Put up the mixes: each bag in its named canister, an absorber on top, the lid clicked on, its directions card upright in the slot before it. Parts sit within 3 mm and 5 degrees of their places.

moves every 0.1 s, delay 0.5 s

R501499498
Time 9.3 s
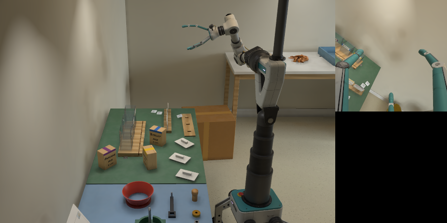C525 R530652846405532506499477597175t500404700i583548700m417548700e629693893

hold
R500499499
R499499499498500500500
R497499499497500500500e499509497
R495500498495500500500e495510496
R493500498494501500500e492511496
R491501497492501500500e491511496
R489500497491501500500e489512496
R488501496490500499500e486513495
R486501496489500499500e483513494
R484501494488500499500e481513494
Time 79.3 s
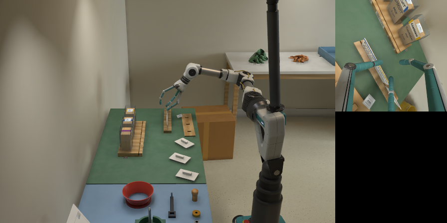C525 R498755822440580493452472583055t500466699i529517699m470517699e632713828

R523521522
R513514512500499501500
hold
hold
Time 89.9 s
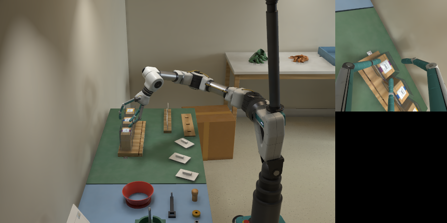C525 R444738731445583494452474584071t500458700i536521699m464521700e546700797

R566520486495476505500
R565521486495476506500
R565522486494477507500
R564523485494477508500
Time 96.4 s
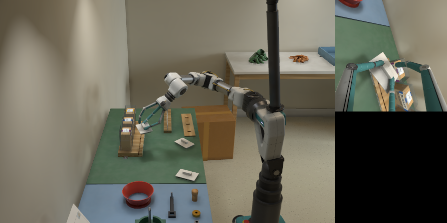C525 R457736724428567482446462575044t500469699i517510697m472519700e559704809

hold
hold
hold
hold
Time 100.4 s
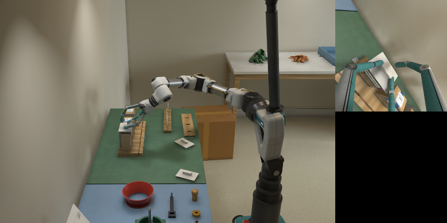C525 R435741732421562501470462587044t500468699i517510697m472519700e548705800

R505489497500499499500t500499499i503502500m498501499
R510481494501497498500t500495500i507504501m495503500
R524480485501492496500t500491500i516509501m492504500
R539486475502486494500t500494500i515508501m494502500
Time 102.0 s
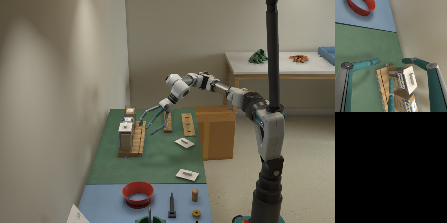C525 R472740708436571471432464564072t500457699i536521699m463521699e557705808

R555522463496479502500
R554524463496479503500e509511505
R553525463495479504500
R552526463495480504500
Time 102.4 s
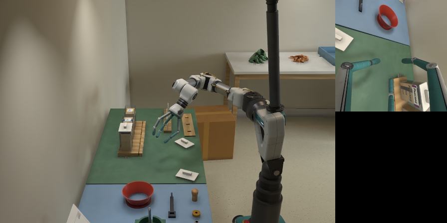C525 R490746696445571456418466547072t500457699i536521699m464521699e560708810

R549527464495481505500
R543527466495483505500
R533524471495486504500
R522520478496489503500
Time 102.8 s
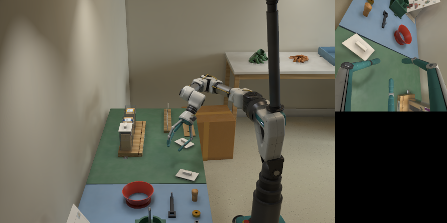C525 R509755683455567440411464527072t500457699i536521699m464521699e561711811

R513513486
hold
hold
hold
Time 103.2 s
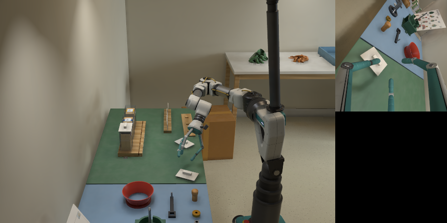C525 R521762673463562431409461514072t500457699i536521699m464521699e561716811

hold
R499506496
R497513492
R496519489
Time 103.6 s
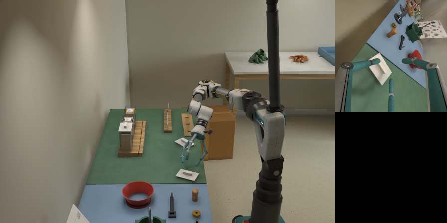C525 R525765670466560427409460509072t500457699i536521699m464521699e560719810

R495520488
R496519489
R497517490e493507494
R498515491
R498512492
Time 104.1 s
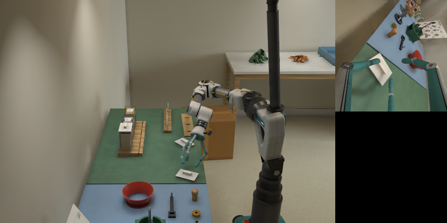C525 R524768668466560427409460509072t500457699i536521699m464521699e558721808

R499508495
hold
R501501498
hold
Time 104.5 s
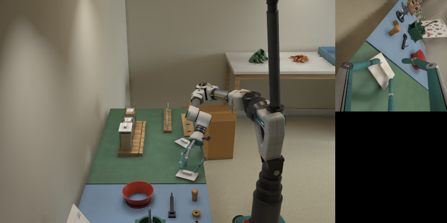C525 R522774665466560427409460509072t500457699i536521699m464521699e555724805

hold
Rt500505501i495497500m505497500
Rt500511501i490494500m509494500
Rt500512500i490494500m510494500
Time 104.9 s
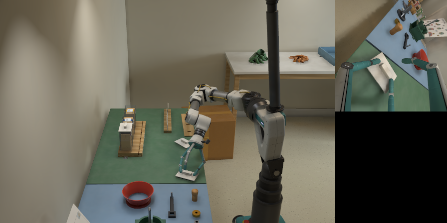C525 R522776664466560427409460509071t500458699i536521699m464521699e554725804

Rt500512500i490494500m499500500
Rt500502499i499499499m502498499
Rt500504499i496498499m509492498
Rt500505498i493496497m516488496
Rt500508498i493496498m513491497
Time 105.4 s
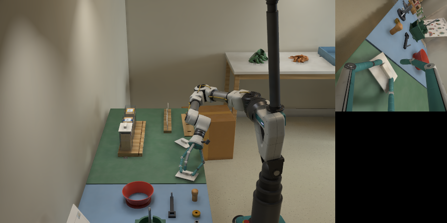C525 R522777664466560427409460509054t500467700i528516700m470518700e554725804

R500492501500501500500t500510498i495497499m511490497
R497480504501503499500m508489498
R490468512502506498500m508488498
R480462524504510497500
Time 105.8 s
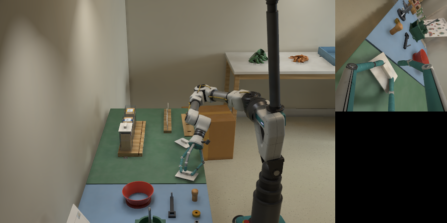C525 R522777664466560427409460509046t500468700i519511697m473519699e554725804

R471461535505513496500
R465462543505515496500
R462464547504516496500
R461466548504516497500m508487497e523480517
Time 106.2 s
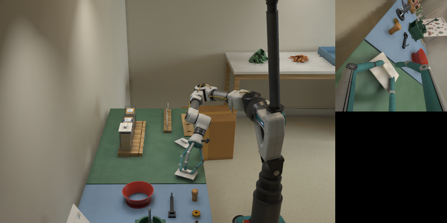C525 R520773665465561429409461511043t500469699i516509697m473520699e554723805

R460468549504517497500
R460470549504517498500
R459471549503517498500
R459473550503517499500
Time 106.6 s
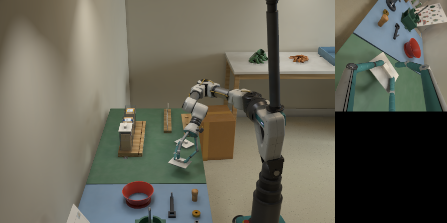C525 R508760680457566439410464525043t500469699i516509697m472520699e559716810

R458473550502517499500
R458474550502518500500
R458475550502518500500
R458476550502518501500
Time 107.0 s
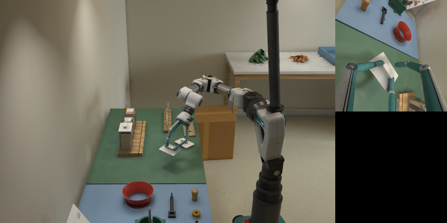C525 R496752694449569448414465537043t500469699i516509697m472519699e565711814

R458477551501518502500e506494503
R458477551501517502500e505494503
R458478552501517503500e504494502
R457480552500517503500
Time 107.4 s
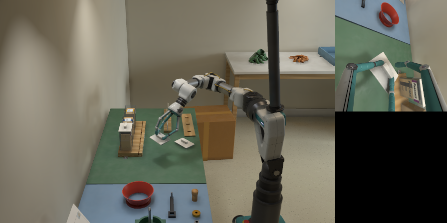C525 R482744711442571460422465552043t500469699i516509697m472519699e568709815

R457481551500518504500
R457482551499518505500
R457484552499517506500
R456487553499517506500m509486497
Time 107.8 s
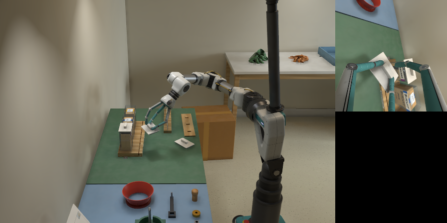C525 R466737730433570474435463566043t500469699i516509697m471519699e569707816

R458492551499516506500
R460497548499515506500
R467504539499513506500
R477510528499510505500
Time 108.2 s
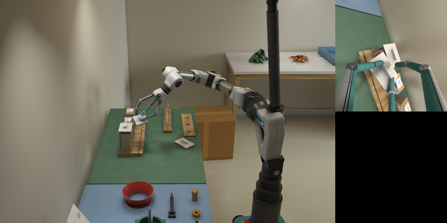C525 R451732747427566486450462578043t500469699i516509697m471519699e568706816

R487510516500507504500
R495507507
hold
hold
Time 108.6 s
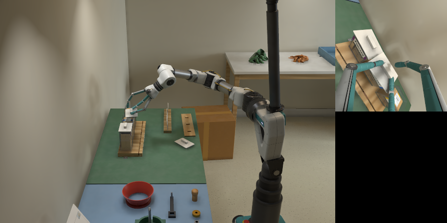C525 R439731761422563496464461584044t500469699i516509697m471518699e566707815

hold
R502503498
R502507498499501499500
R502510498e500500500
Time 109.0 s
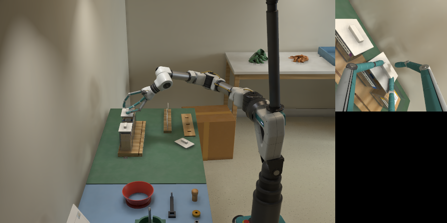C525 R435734766420560500470460587044t500469699i516509697m471518699e566708814

R501510498
R501510498500500499500
R501510498
R501511499
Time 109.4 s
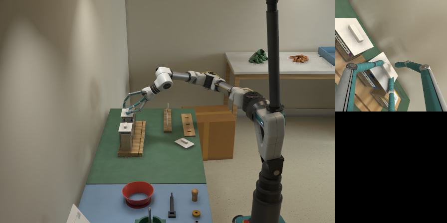C525 R436735766420560501470460587044t500469699i516509697m471518699e566708815

R501513499
R502514499
R502516499
R501521500
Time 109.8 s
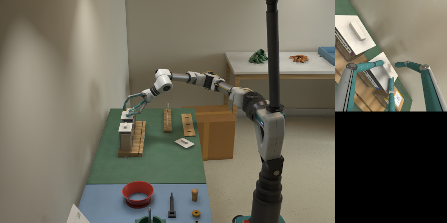C525 R436739766421561501470461587044t500469699i516509697m471518699e566708815

R500525500500500499500
Rm511488498
R499522503
R499514504
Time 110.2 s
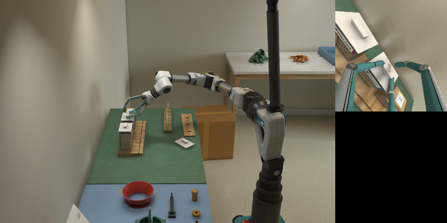C525 R436741765420560500471461587043t500470699i516509697m472520699e567709815

R499505505
R499497505
R499490504
R500490503
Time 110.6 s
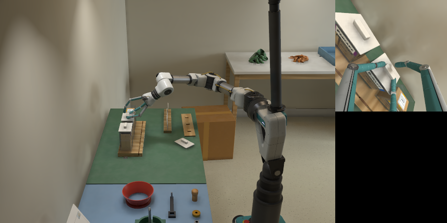C525 R436742764419559500472462588041t500476697i516509697m473527699e567709815

R500491501m509491498
hold
hold
hold
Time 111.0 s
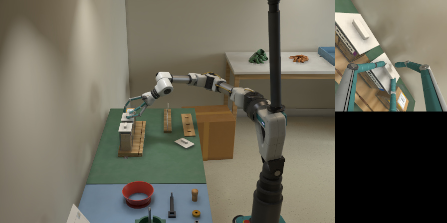C525 R436741766421561500471462588043t500470699i516509697m472521699e567709815

R501493499t500505499m505497499
R501492499t500499500m501500500
Ri501501500m500501500
R502493499t500499500i502501500m499501500
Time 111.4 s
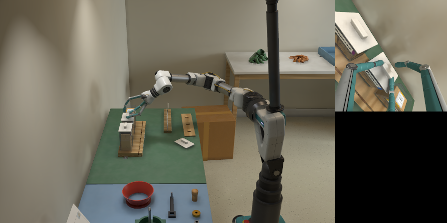C525 R436741766421562500470462587044t500468700i516509697m471519699e566709815

R506488498500498500500t500499500i503502500m498501500
R513480498500497499500t500498500i503502500m497501500
R531480497501493498500t500492500i513507501m493503500
R550487495501489497500t500492500i516509502m493503500
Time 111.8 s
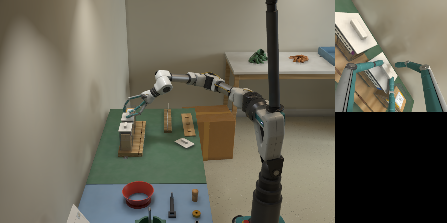C525 R436739766421561500470461587046t500466700i517509697m470520700e566708815

R564500494501486497500m496501500
R571508493500485497500i507504501m500499500
R573513492500485498500
R572516491500484498500
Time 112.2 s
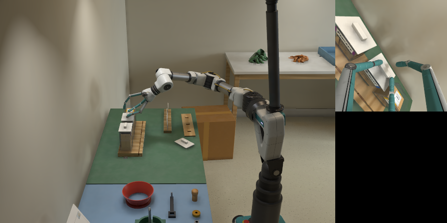C525 R439735765421561498468461586055t500463700i522513697m467521700e568707816

R572519491500484498500m500499500
R571520491500484498500e570501514
R571522491499484499500e571501508
R570523490499484500500
